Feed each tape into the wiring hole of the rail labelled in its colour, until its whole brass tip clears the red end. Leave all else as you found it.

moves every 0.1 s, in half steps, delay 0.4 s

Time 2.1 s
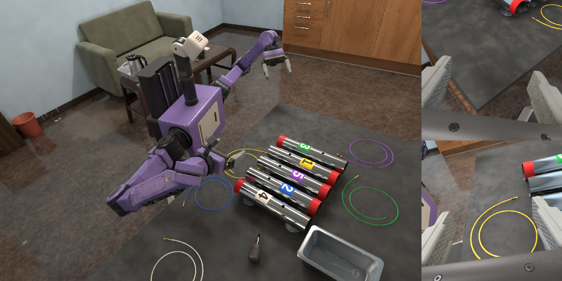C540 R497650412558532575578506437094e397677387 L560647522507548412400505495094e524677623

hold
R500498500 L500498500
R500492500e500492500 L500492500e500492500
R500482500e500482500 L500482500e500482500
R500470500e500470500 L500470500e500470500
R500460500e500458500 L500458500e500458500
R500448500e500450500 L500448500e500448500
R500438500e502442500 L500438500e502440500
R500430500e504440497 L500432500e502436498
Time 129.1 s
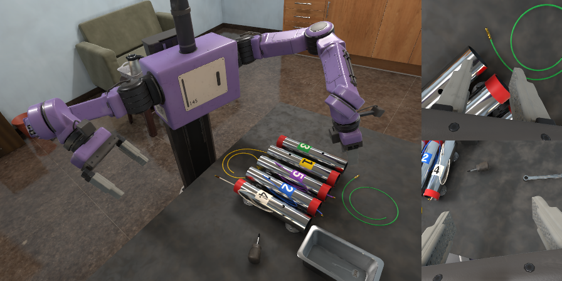C540 R440608348566571475465500406094e351606417 L590655392527596500500500400047e584590476

L513522495500442500500
L509516496500458500500
hold
hold
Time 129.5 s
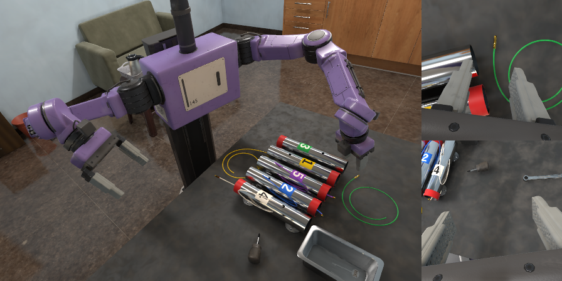C540 R440608348566571475465500406094e351606417 L594660391525596513545500411047e580594468

hold
hold
L500500500500500500470
hold
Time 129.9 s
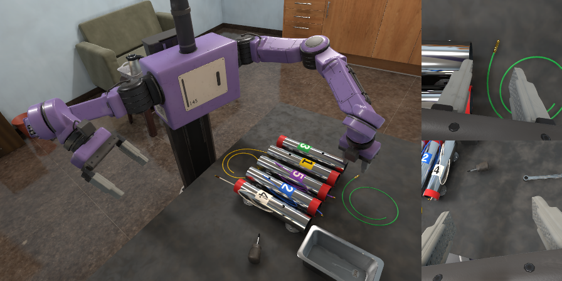C540 R440608348566571475465500406094e351606417 L595663391521596518563500423047e578597464

hold
hold
L500502502
L502508502
L506518501500502500500
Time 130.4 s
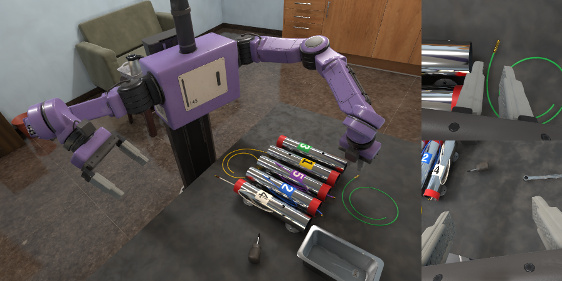C540 R440608348566571475465500406094e351606417 L595663391521596518564500424023e577597464

L508534501500504500500
L510548498500506500500
L508558499
L504560499
L502558500
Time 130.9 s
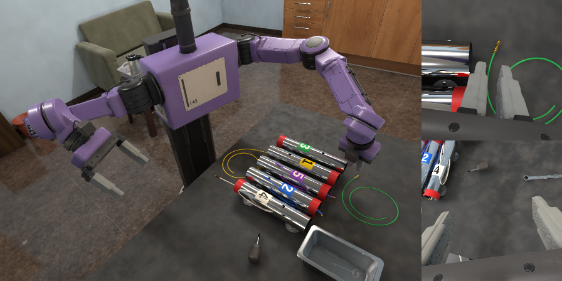C540 R440608348566571475465500406094e351606417 L596664391521596518564500423017e578598464

L500554502
L500548502
L500540500
L500532500
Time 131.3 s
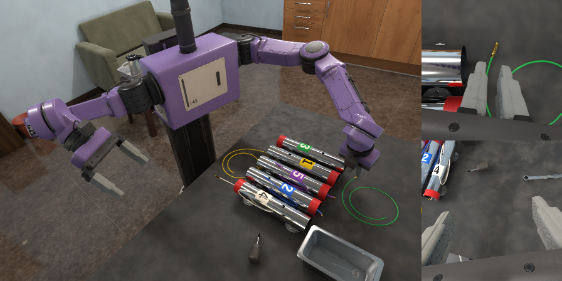C540 R440608348566571475465500406094e351606417 L597672391521596518562501422017e577602463

L500522500
hold
hold
hold
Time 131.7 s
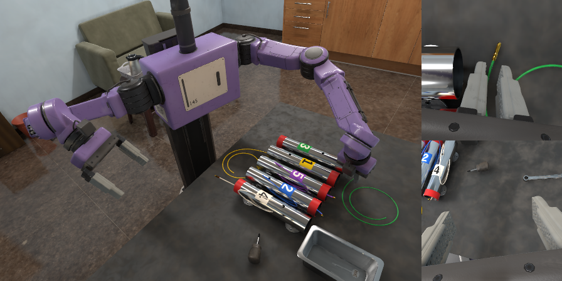C540 R440608348566571475465500406094e351606417 L597680391521596518562500422017e577606462

L500506500500500500483
hold
hold
hold
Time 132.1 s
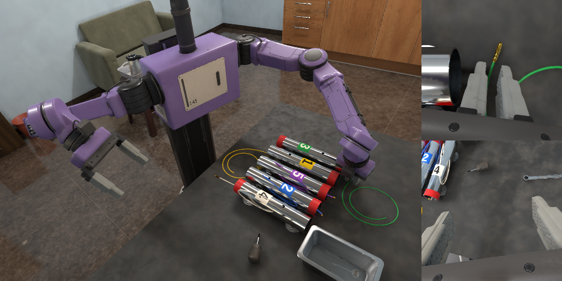C540 R439608348566570475465500406094e351606417 L597682391522596517562500422017e576607462

hold
hold
L500494500
L500478500
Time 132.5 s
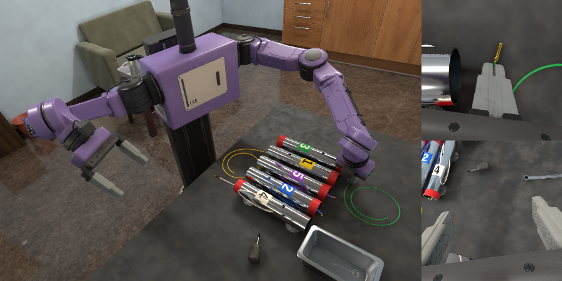C540 R439608348566570475465500406094e351606417 L597682391522596517562500422002e577607462

L500450502
L503420504498500500500
L505396507497500505500e517450525
L510382512493500507500e523444536
L515372517490500514500e527444546
L521366525487500517500
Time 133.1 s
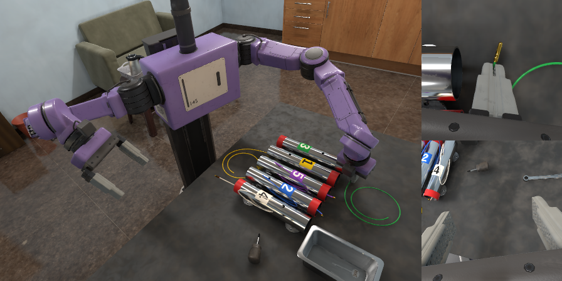C540 R440608348566571475465500406094e351606417 L597678391522596517562500422002e577606462

L526364530486500521500
L526362532486500521500
L526362532484500521500
L528362529484500521500
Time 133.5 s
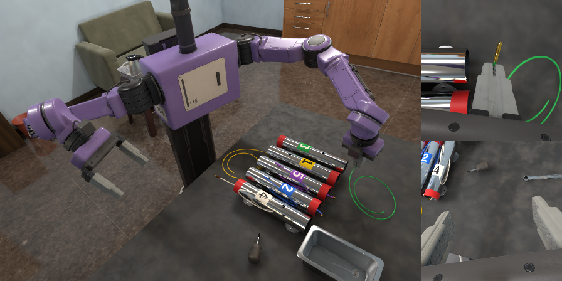C540 R440608348566570475465500406094e351606417 L599660392518598513562500422002e580598467

L528366529484500521500
L525376528485500519500
L518400523489500516500
L513426518492500512500
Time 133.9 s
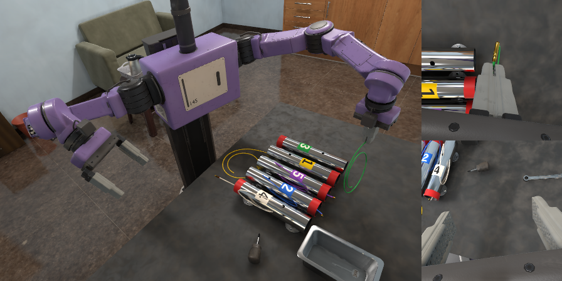C540 R440608348566570475465500406094e351606417 L603639397507600505562500422002e584589476

L508456511
hold
hold
hold
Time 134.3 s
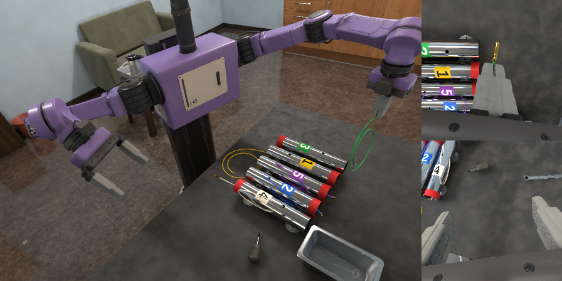C540 R440608348566570475465500406094e351606417 L606621401497600497562500422002e585582481

hold
L498500500500506500500
L494500501498514502500
L487502505499528504500
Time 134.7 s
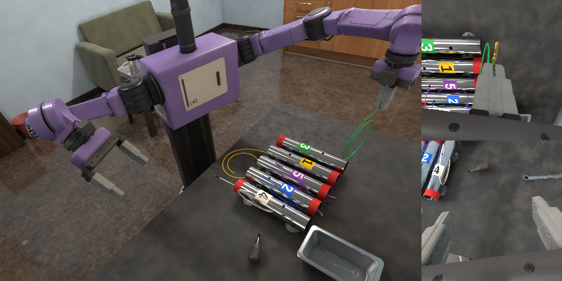C540 R440608348566571475465500406094e351606417 L607617402495600496562500422002e584580482

L481502508497542507500
L473504509497556507500
L467504510496566509500
L466504512496572511500
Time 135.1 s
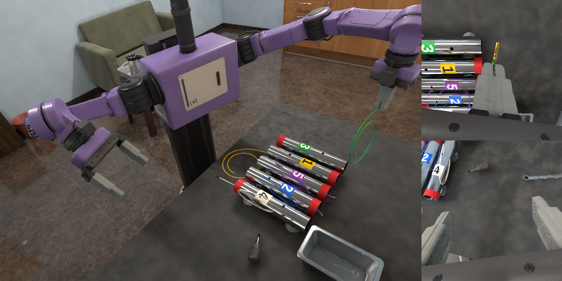C540 R440608348566571475465500406094e351606417 L607617402494600496559500419002e584580482

L464504513498576511500
L466504514498578511500
L464504515500578510500
L464504515502578512500
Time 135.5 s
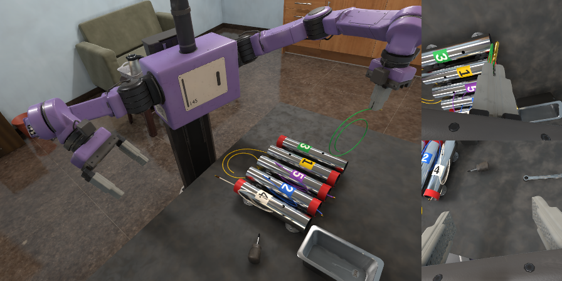C540 R440608348566571475465500406094e351606417 L603617403489599497534500406002e585580484

L464504515502576512500
L466504514504576511500
L466504516504576509500
L468504516506578509500
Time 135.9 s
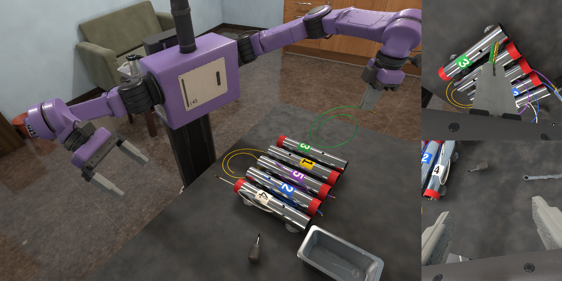C540 R440608348566571475465500406094e351606417 L597618406483599502493500400002e585579484

L468504516506578509500
L468504516508578509500
L468504516508578509500
L471504518507578507500
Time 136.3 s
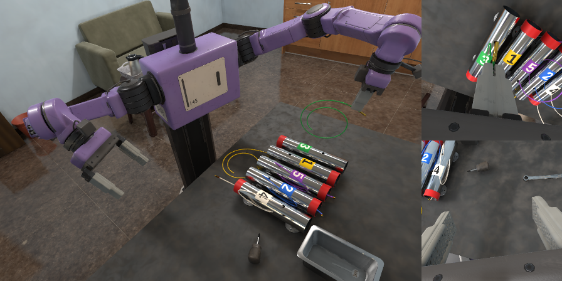C540 R440608348566571475465500406094e351606417 L592619408480597511454501411002e583578483

L471504518509578506500
L473504517509576504500
L472504515511576504500
L474504515511576502500
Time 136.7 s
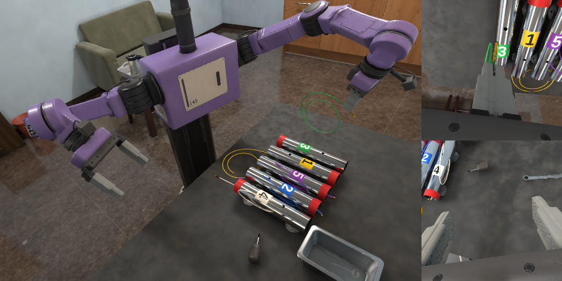C540 R440608348566571475465500406094e351606417 L587619410483596522422501438001e581575480

L474504515511578502500
L474504515510578500500
L474502513510578500500
L476504513512576498500
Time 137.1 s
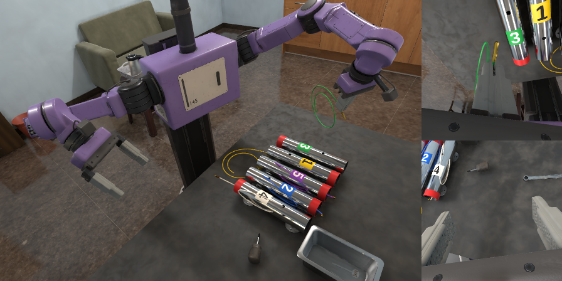C540 R440608348566571475465500406094e351606417 L583620413492594532403500474001e578571479

L476502511512576498500
L476504511511576496500
L475504509509576496500
L477508508509574494500
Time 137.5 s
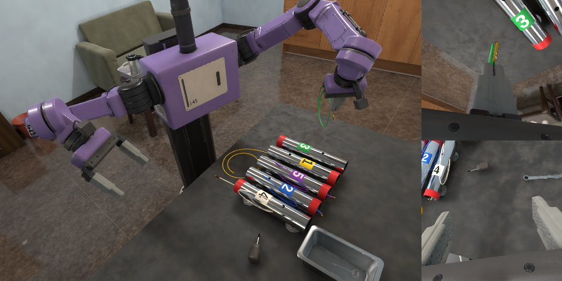C540 R440608348566571475465500406094e351606417 L579621415507592538401501516001e575567478

L477512508507570495500
L481528506507560495500e508502511
L483544505506550497500
L486566503504534497500
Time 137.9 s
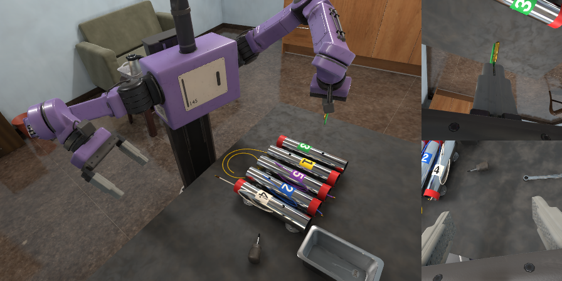C540 R440608348566571475465500406094e351606417 L575621416524590537416501554001e573563479

L492584501502524500500
L498592498500520500500
L506592497500524500500
L513586494500532500500
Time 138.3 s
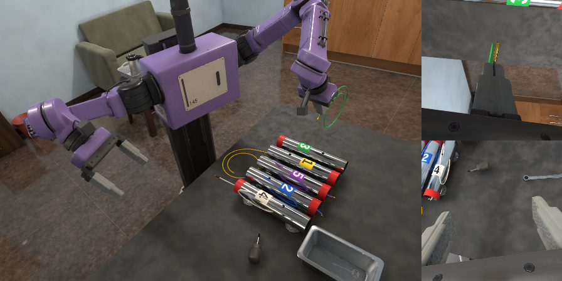C540 R439608348566570475465500406094e351606417 L572626417537588530437500578000e573562481

L521576490500542500500
L528568485500552500500
L531558480498558500500
L532550476498562500500
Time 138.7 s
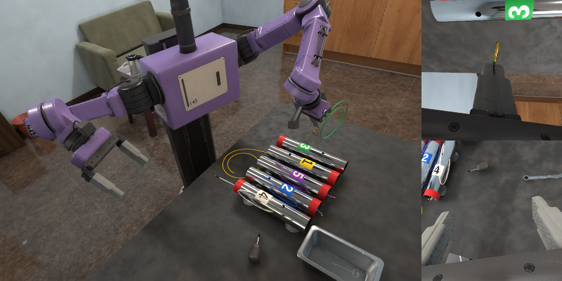C540 R440608348566571475465500406094e351606417 L572639417541587526447500585000e576568479

L530542474498562500500
L526534475500558500500
L522526478500550500500
L517518481500540500500
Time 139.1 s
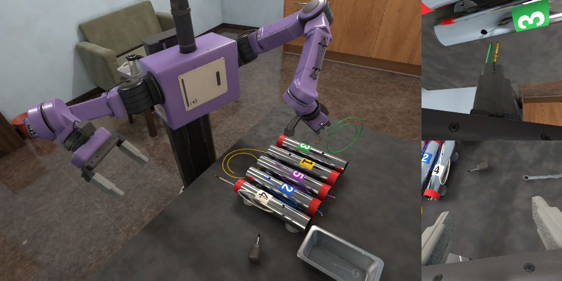C540 R440608348566571475465500406094e351606417 L576650415547587514472500596000e580573480

L512512486500528500500
L506508491500518500500
hold
hold
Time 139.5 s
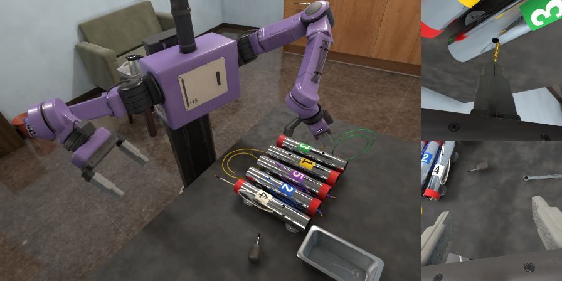C540 R440608348566571475465500406094e351606417 L580655411548588500501500600000e583576483

hold
hold
L502504502
L507508503
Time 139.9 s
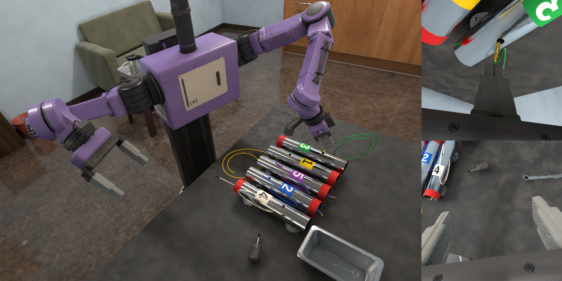C540 R440608348566571475465500406094e351606417 L581657409548588495512500599000e584577484

L511514504
L513518506
L515522505
L513522504
L503520504
L492520503500500502500
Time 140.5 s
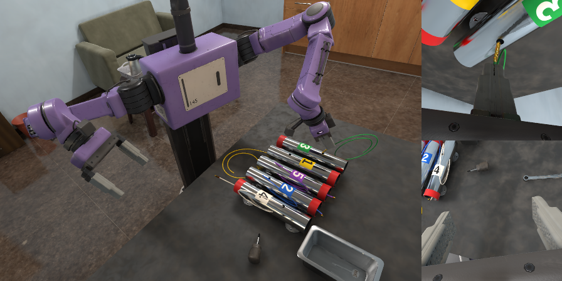C540 R440608348566571475465500406094e351606417 L582658410548588494512500599000e584577485

L484518503500500510500
L480516504502502520500
L478514504504502534500
L478514504506504542500
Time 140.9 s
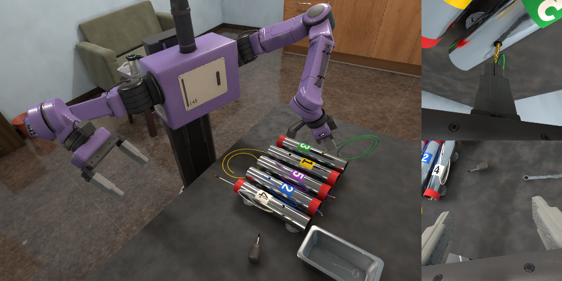C540 R440608348566570475465500406094e351606417 L584661410548588494512500599000e585579485

L476512502507504548500
L476510502505504550500
L478506502504504546500
L480504504505504540500
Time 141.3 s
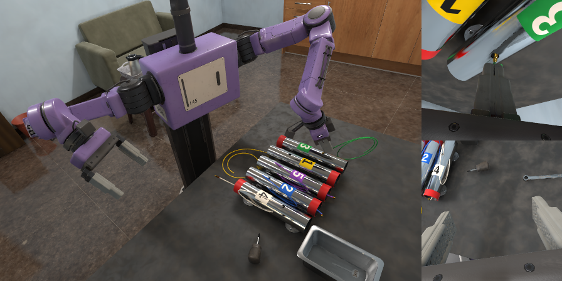C540 R439608348566570475465500406094e351606417 L581663411541591495512500599000e586581486

L486502503503502528500
hold
L492496501
hold
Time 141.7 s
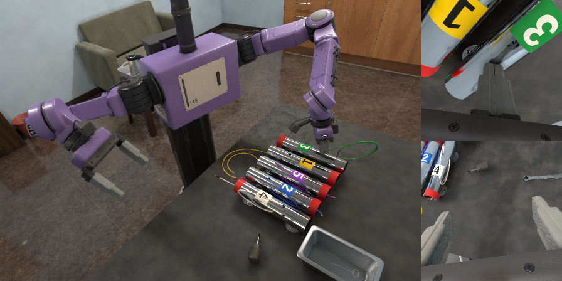C540 R440608348566571475465500406094e351606417 L577665411517599498514500599000e589585490

hold
hold
L494494501500500500526
hold
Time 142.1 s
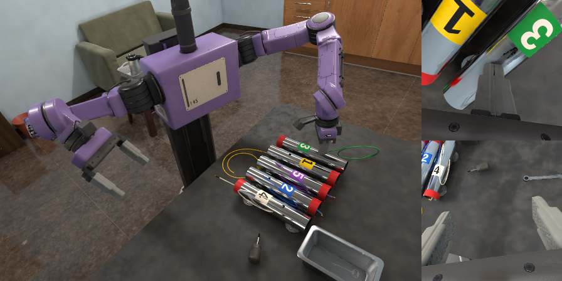C540 R440608348566571475465500406094e351606417 L576666411506600499515500599000e590587491

hold
hold
hold
L498494502
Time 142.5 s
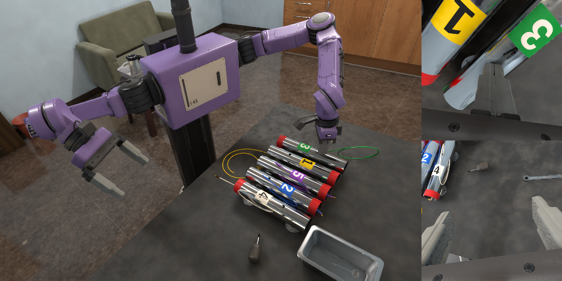C540 R440608348566571475465500406094e351606417 L576666411505600499515500599000e590587491

L494484503
L491462504500498502500
L491442504500494502500
L497422507501484508500e500482520
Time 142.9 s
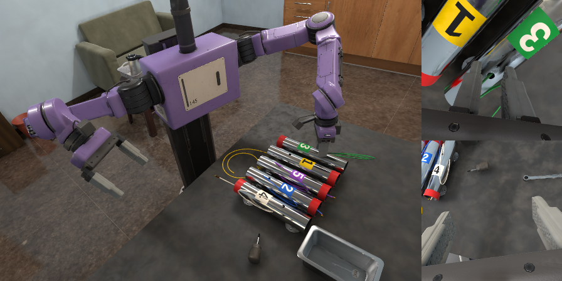C540 R440608348566571475465500406094e351606417 L576665411505600499515500599026e590587491

L508412511500470512500e501482528
L523408514499452518500
L535410516498436525500
L542420519495426529500
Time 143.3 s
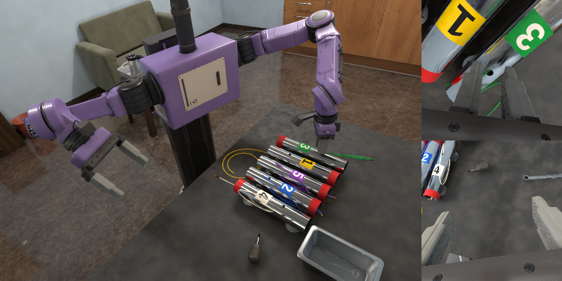C540 R440608348566571475465500406094e351606417 L575661412505600499514500599026e589585492

L546432518493422530500
L546448516491424528500
L543460514491430526540
L535472512491444520540
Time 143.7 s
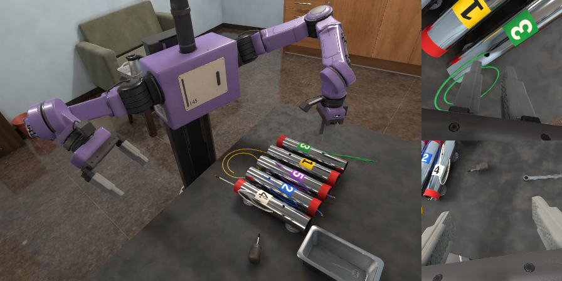C540 R440608348566570475465500406094e351606417 L577647414497600499494501600026e590583497

L526482507493458516540
L515490505496474509533
L509496502
hold
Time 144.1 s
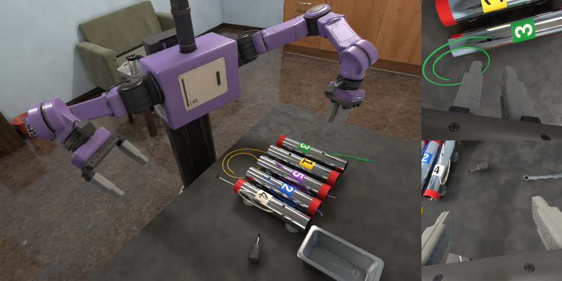C540 R440608348566570475465500406094e351606417 L584638416484598491454501589028e591584505

hold
hold
L500500500
hold
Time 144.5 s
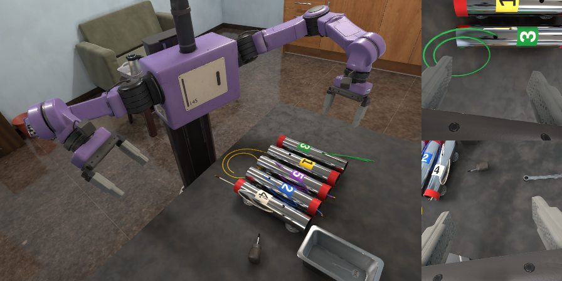C540 R440608348566571475465500406094e351606417 L587636417479597484438500579093e592586510

hold
L501504494500508500460
L503508485500518500460
L507518472500536500460
L511526459500552500474
L513534447500566500500
L515538440500574500500
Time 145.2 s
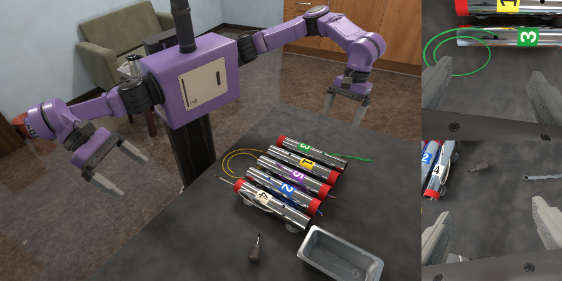C540 R440608348566571475465500406094e351606417 L587636417479596484438500579081e592586510

L517540436500578500500
L517540436498580502500
L517542438498580502500
L517544440498576500500
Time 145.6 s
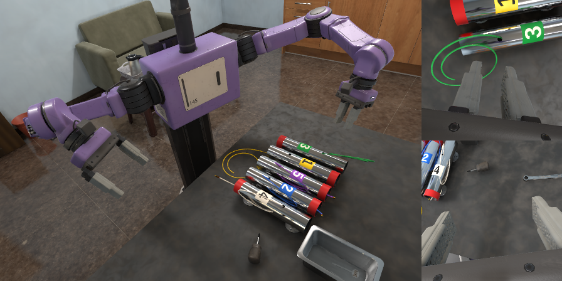C540 R440608348566571475465499406094e351606417 L588638413477596488454500589027e591586501

L513548451498566500500
L509550460498552498500
L504554477500534500500
L500554488
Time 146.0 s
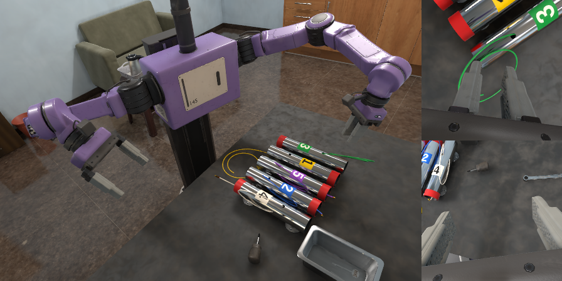C540 R440608348566571475465499406094e351606417 L591645402473596500499499600027e587587484

L497546496
L498536500500502498474
hold
hold
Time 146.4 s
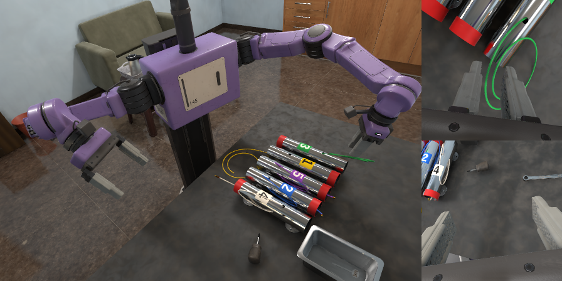C540 R440608348566571475465500406094e351606417 L593653395474596508530500595027e581591470

L500502500
L500500500500498500500
L503502506500492498500
L504502511499482496500
